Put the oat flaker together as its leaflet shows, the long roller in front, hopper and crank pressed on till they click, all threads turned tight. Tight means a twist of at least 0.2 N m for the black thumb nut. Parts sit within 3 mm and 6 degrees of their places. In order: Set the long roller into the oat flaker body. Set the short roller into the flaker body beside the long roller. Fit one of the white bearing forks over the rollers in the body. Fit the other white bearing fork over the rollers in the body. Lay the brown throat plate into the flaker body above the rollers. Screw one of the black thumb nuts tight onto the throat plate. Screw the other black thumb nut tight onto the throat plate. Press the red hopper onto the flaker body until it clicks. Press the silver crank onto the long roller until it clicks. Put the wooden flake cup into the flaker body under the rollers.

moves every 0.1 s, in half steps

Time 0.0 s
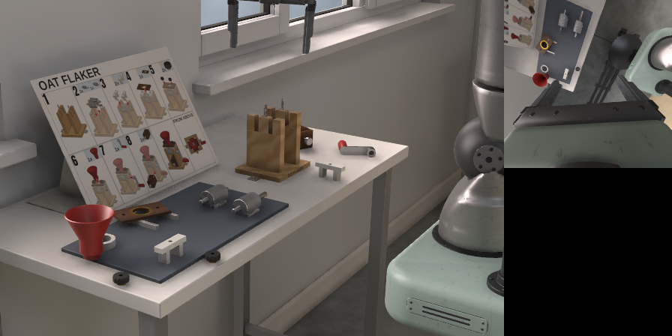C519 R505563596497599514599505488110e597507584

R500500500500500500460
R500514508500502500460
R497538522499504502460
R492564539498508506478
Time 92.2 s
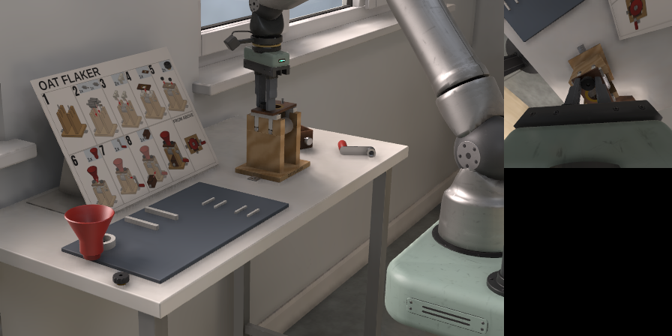C519 R506618704500600501443500582026e560531637

R500500500500618500500
R500500500500620500500
R500500500500614500500
R500500500500572500490
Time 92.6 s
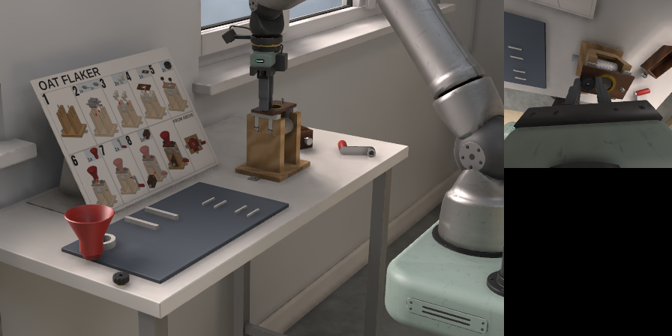C519 R506618704501600500531500595027e555532633

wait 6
R500500500500500500500
hold
hold
R500500500500502500500
R500500500500506500500
R500500500500510500500
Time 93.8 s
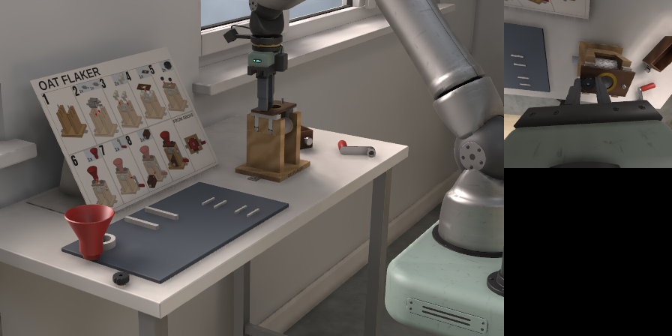C519 R506618704500600500535500594026e555532633

R500500500500500500500
hold
hold
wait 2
R500500500500500500510
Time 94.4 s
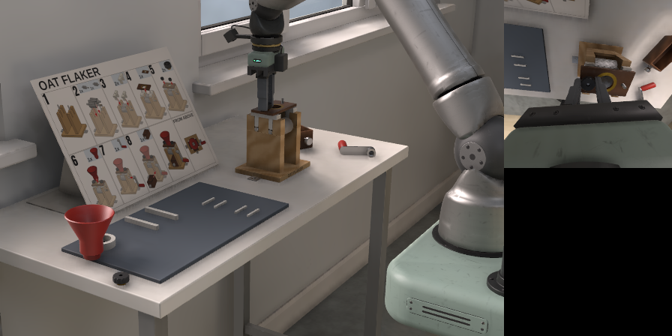C519 R506618704500600500536500593026e555532633

R500500500500500500509
hold
hold
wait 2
R501482498
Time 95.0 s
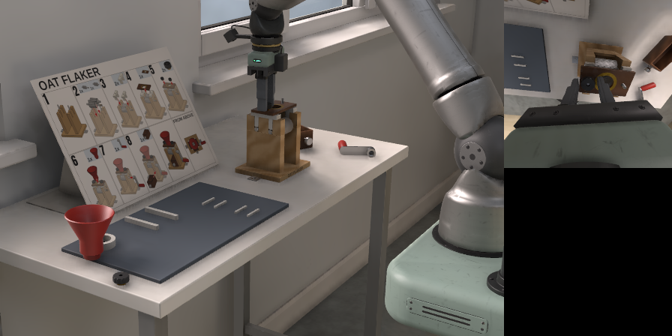C519 R506617704501600500536500593035e555532633

R500464494500498500500
R498462474500492500500
R495474448500482500505
R492482418503468503500
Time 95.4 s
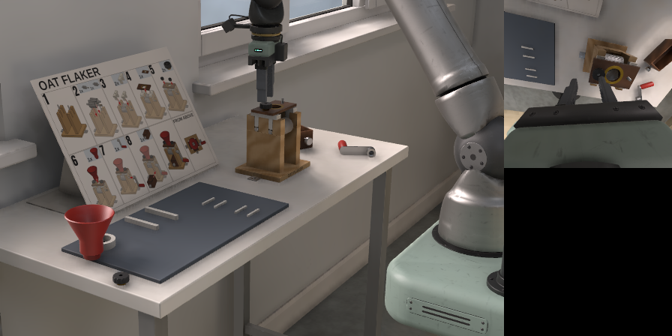C519 R505610696500600500526500596040e557527628

R490484396507458504500
R488484385510448507500
R484488384512442510500
R477494386515440513500
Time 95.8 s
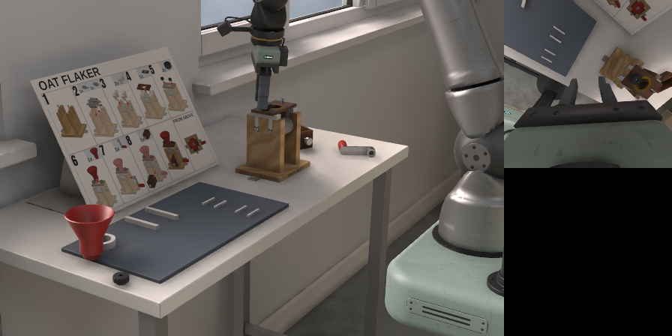C519 R502608671492599508486491599040e567516612

R468500389520438517500
R462506394522436517500
R456510398522436515500
R449516400521434513500
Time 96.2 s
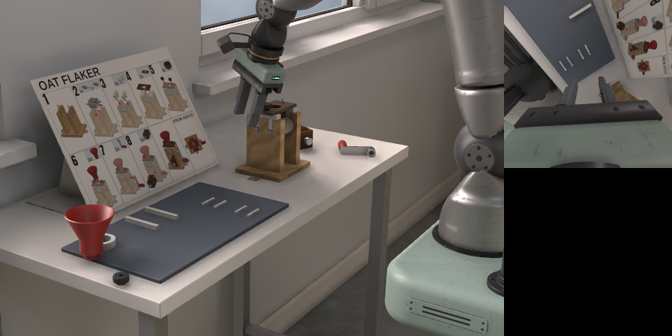C519 R495609650476596515449474582040e577511599

R446522404522434511500
R444526405519434506500
R442530404516432501500
R441534406514432494500
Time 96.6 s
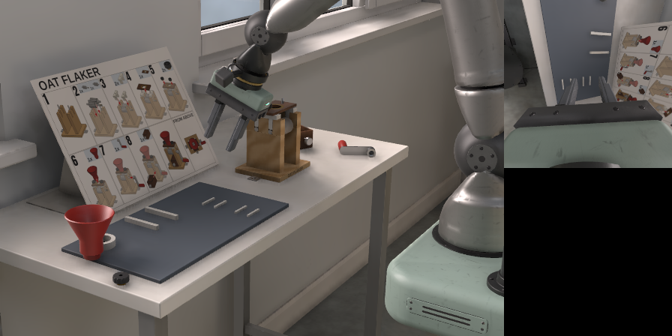C519 R481615626463592513415461535040e576511597

R441536406512432487500
R443538409510432480500
R446538410510434476500e424532522
R447538408508436473500
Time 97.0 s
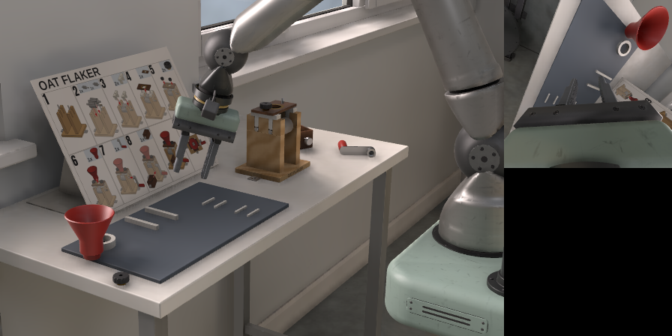C519 R470623608472596505404473491040e561516600

R446538410506436473500
R445538407505436472500
R444538405504438474500
R442538404502442480500
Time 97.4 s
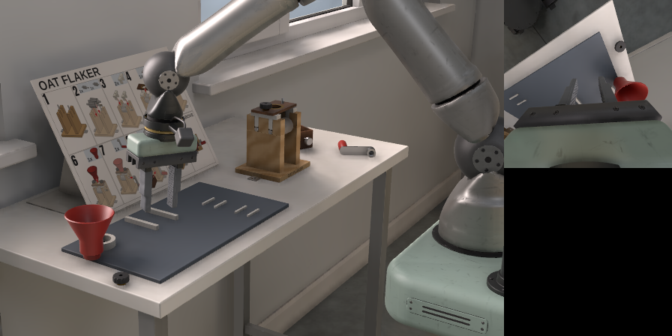C519 R458631588492600500417494445040e540528601

R441538406502446486500
R445538416500454492500
R452540426501462496500
R469538451500476500500
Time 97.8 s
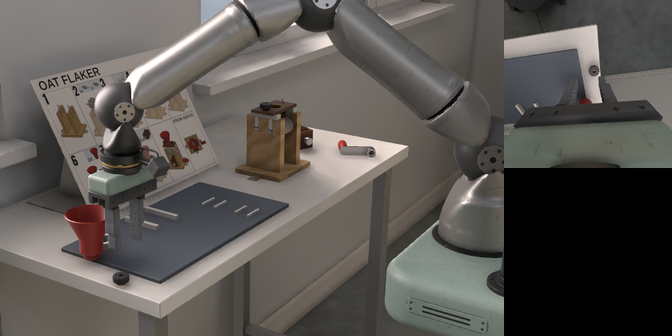C519 R445641567500600500443501418040e524543595

R483534474500490500500
R492522493499496502500
R499512497
hold
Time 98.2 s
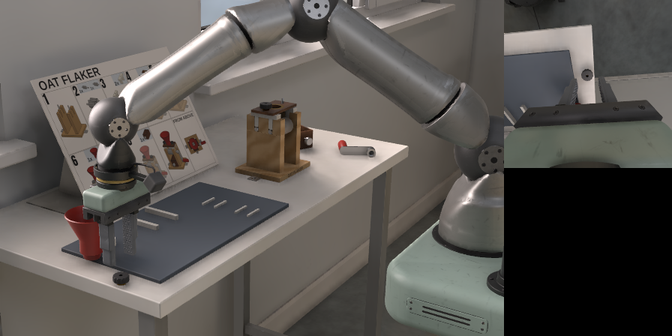C519 R444645565500600500446500416040e521547593

R500500500
hold
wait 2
R499520502
R499542504e485522508
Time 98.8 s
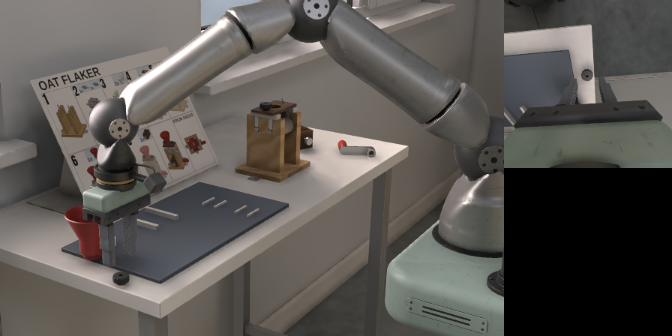C519 R444646566500600500446500416040e520547593

R499550502
R502542501
R500526500
hold
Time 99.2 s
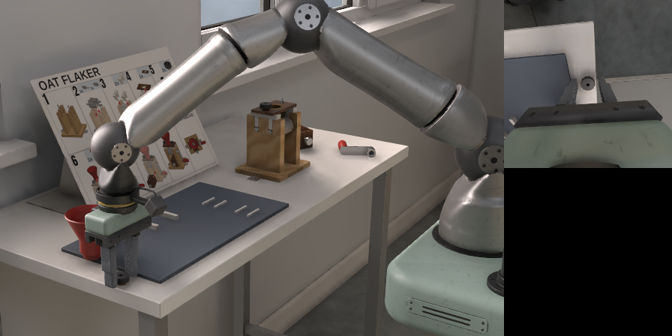C519 R444655566500600500446500416040e518552594

R500500500
R501500498500500500483
R500500500
hold
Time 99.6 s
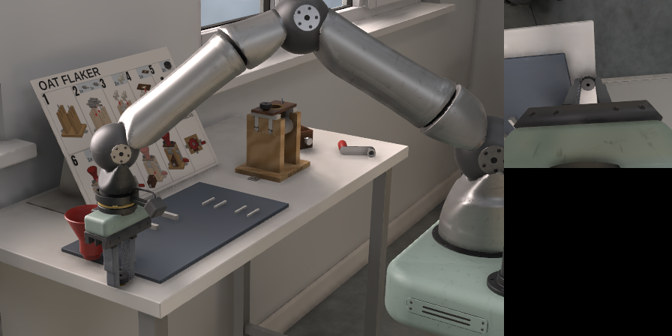C519 R444655566500600500446500416027e518552594

hold
R500500500500500500495
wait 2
R501484503
R504466508
R515456532500492500500
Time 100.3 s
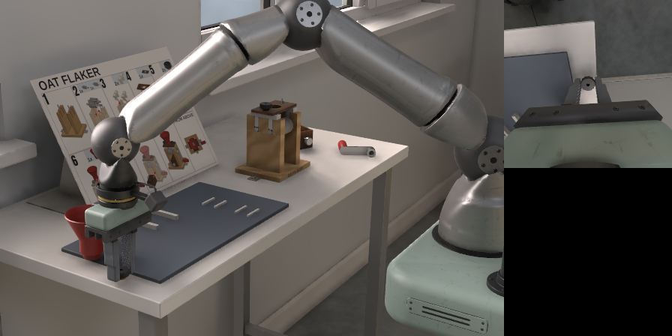C519 R444652567500600500446500416027e519550594

R528456559500482500500
R537454583499474502500
R542456593500468506500
R544460600503462511500
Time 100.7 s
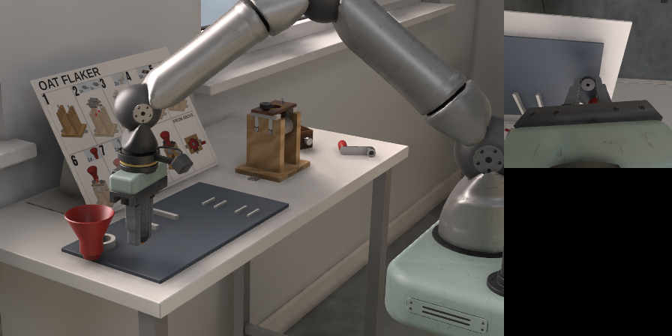C519 R451643580498600500459499409027e529539605

R544460600506458514500e576448557
R542458599509456519500
R542458601512456523500
R542458601518454522500
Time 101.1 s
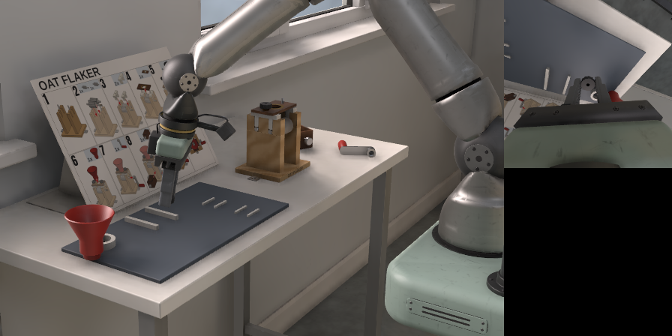C519 R461633605482598503494502400027e548527615

R539458602523452522500
R541458603526452517500
R543458604529452513500
R544460602532452506500
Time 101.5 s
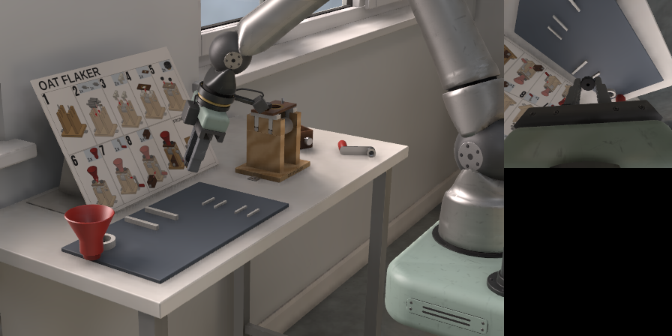C519 R470624628466593511529522407027e566519618

R546460602532452497500e563486520
R547462603528452490500e556494530
R549466603524452482500
R552470602520450475500
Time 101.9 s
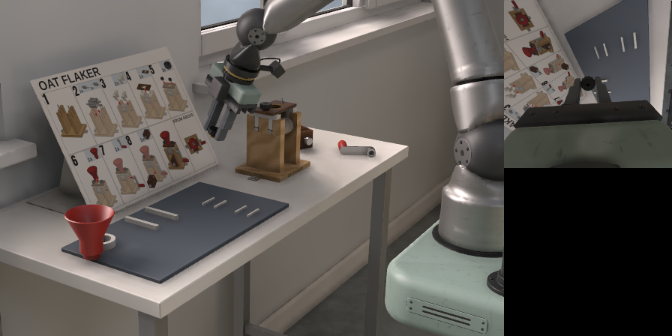C519 R481615651466592519562537431027e578517623

R554474603514450469500
R554478603506452466500
R554482603500452466500
R556486601497452470500
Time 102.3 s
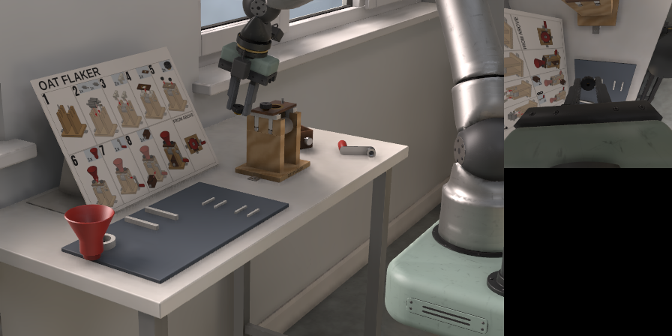C519 R492610673483597514590522461027e583523637

R556490601494452473500e515552574
R554496601490454478500
R553500605489456482500
R552500602493460487500
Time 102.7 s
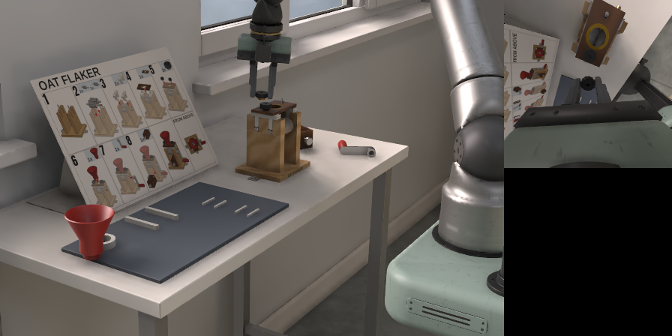C519 R505609696496600503600504494027e586535652

R551500600494464492500
R545504590497470495500
R535512576499476497500
R523520547500484500500
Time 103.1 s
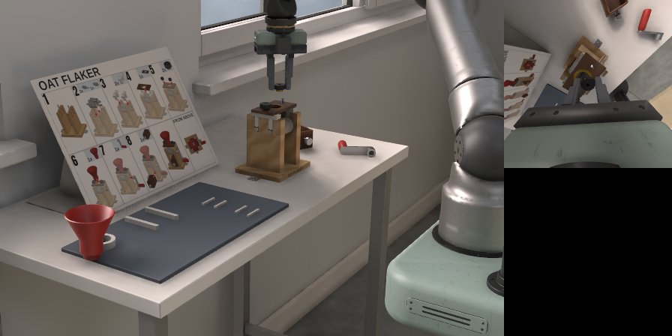C519 R514609714500600500599500515027e586545661

R511526524
R504518508
R499508502
hold
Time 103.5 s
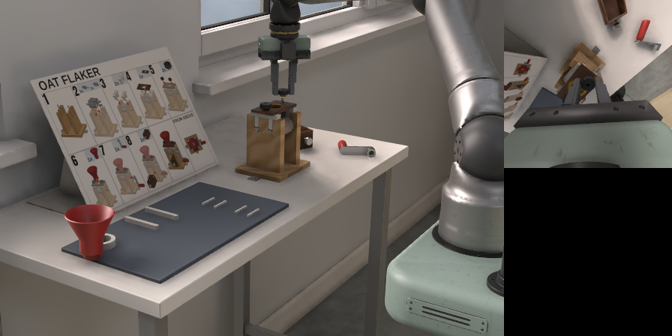C519 R516613719500600500598500520027e587547663

hold
hold
R501500498500498500500
hold
R500500500
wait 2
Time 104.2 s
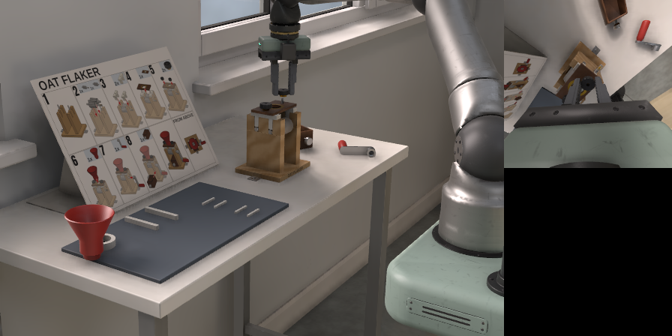C519 R516614719500600500598500521027e587547663

hold
R500502500
R498504499498500499500
R500506500
R500508500
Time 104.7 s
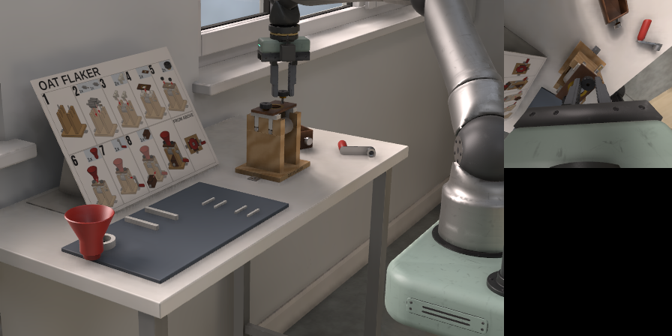C519 R516614719500600499598500521027e586548663

R500508500
R500510500
R500510500
R500508500
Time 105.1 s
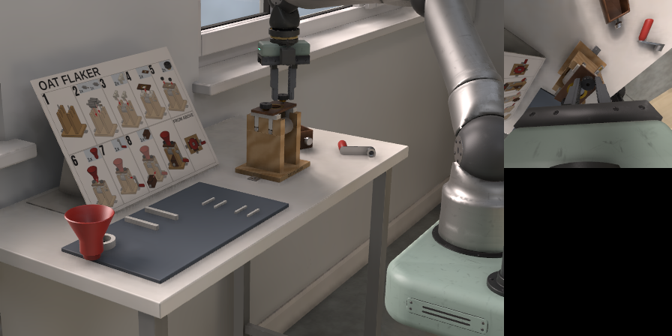C519 R516616719500600499598500521027e587548664

hold
hold
R502502501500550500492e497496497
R502502501500600500500
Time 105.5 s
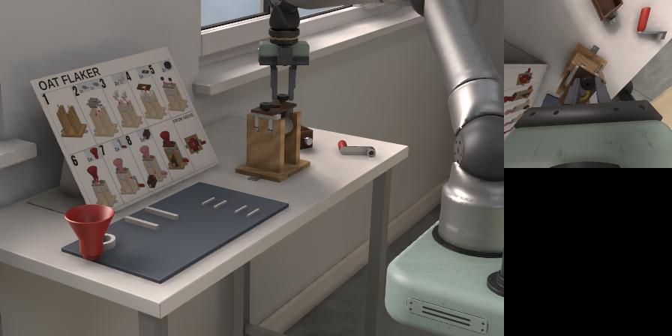C519 R516617719500600499600500496027e586548663

R502502501501618498500
R502502501501620498500
R502502501500618500500e486482485
R502502501500616500500
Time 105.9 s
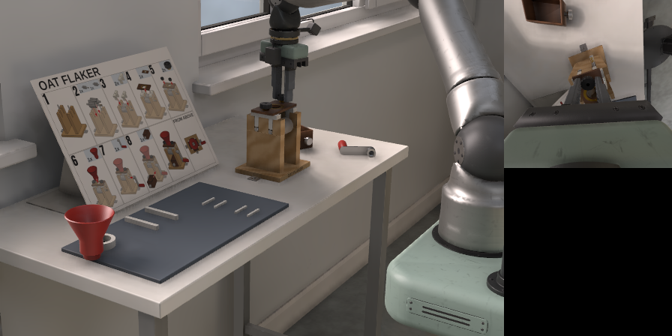C519 R516617719499600499568500426027e583544660

R503502499501618498500
R503502499501618498500
R503502499500618500500e484488484
R503502499500618500500
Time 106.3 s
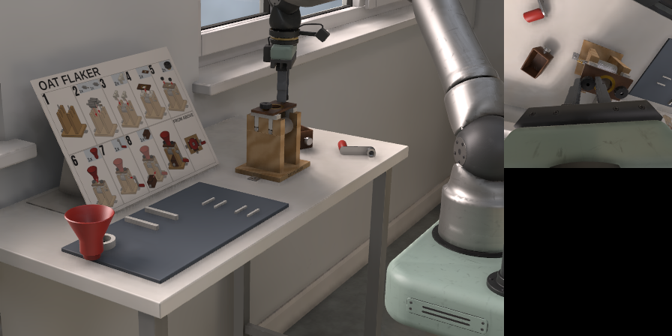C519 R516617719499600500485500401027e579540656

R503502499500618500500
R503502499499618497500
R503502499499618497500
R503502497500618500500
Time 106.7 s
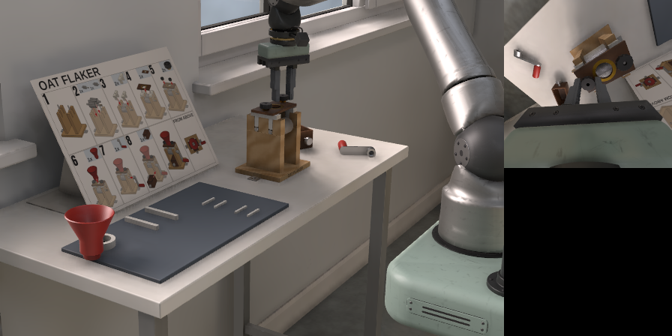C519 R516617719500600501408500460027e573538652

R501502496500618500500e483492486
R501502498498618499500
R501502498498618499500
R501502498500616500500
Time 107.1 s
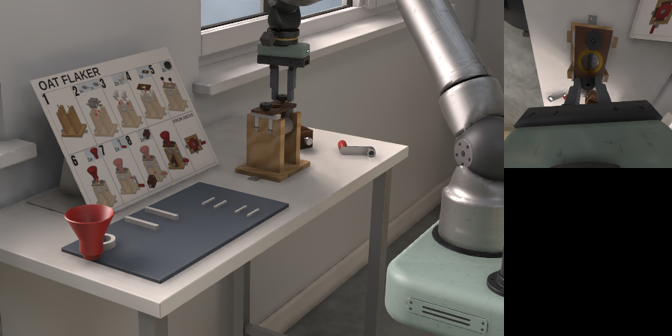C519 R516617719500600501412500547027e569537648

R501502498500618500500
R501502498500618500500
R501502498500618500500e480500490
R501502498500618500500
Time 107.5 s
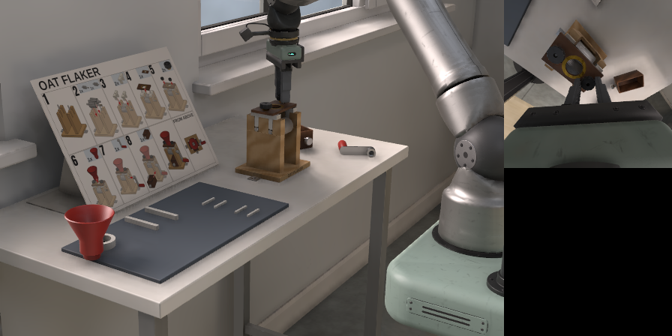C519 R516617719501600500482500598027e564536645

R500502500500618500500
R500502500500610500500
R500502500500568500500
R500502500500524500500
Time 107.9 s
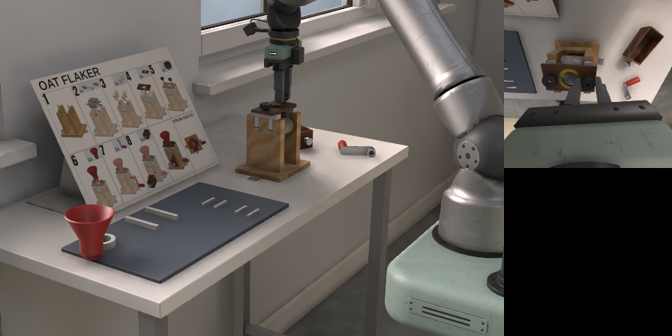C519 R516617719501600500543500590027e559537643

hold
hold
R500502500500450500510
R500502500500400500509
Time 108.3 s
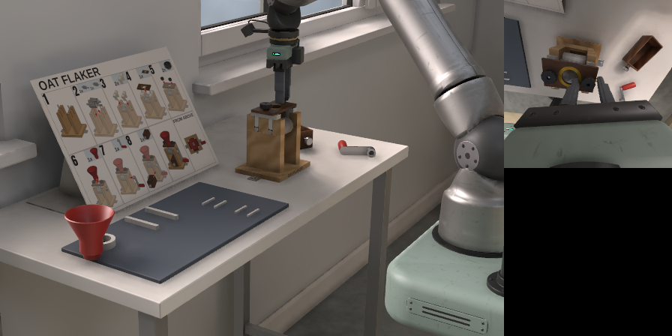C519 R516617719501600500520500598037e560536643

R500500500500382500500e529498515
R501498498500382500500
R501500498500382500500
R498500499500382500500
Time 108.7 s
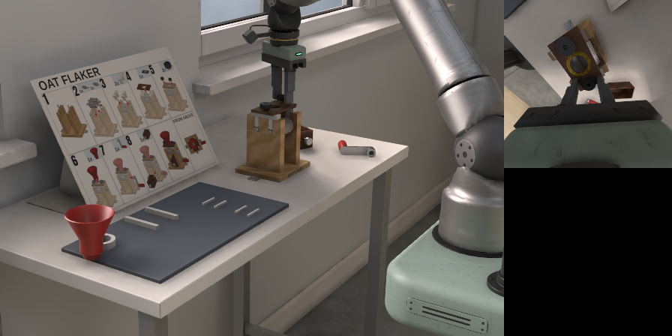C519 R516617719501600501445500584036e566536646

R500500500500382500500
R502500501498382499500
R500500500498382499500e528506519
R500500500500382500500
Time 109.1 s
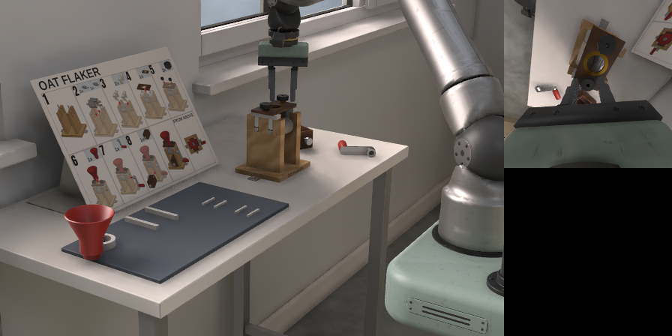C519 R516617719500600500400500498036e570537650

R502500501500382500500
R500500500500382500500
R500500500500382500500
R502500501500384500500e525514520
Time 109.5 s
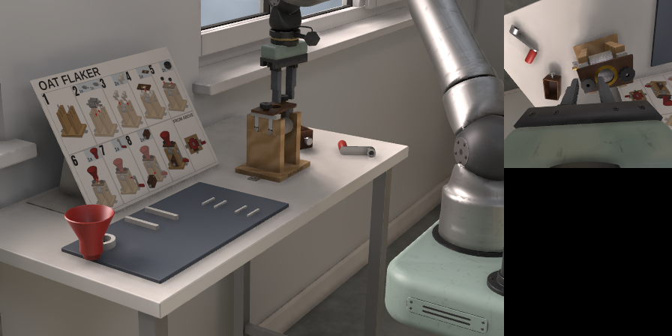C519 R516617719500600501431500428036e575538653

R500502500500384500500
R501502503500382500500
R500500500500382500500
R500500500500382500500
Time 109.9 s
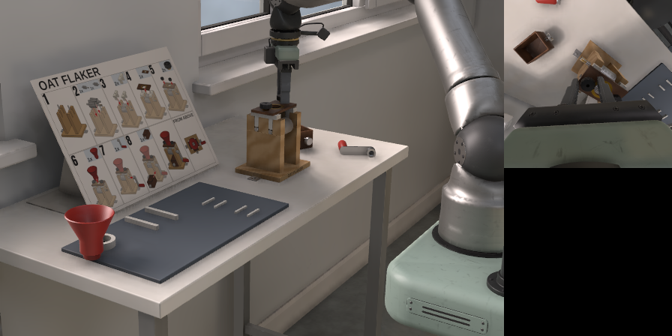C519 R516617719499600500524500403036e580541657

R500500500500382500500
R499500502500384500500e518522522
R499500502500382500500
R500500500500382500500
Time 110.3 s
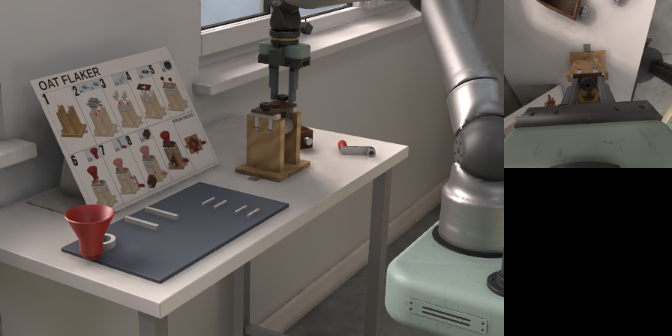C519 R516617719500600499591500459036e584545661

R498500499500382500500
R498502499500400500485e514520517
R500500500500482500500
R500500500500570500500
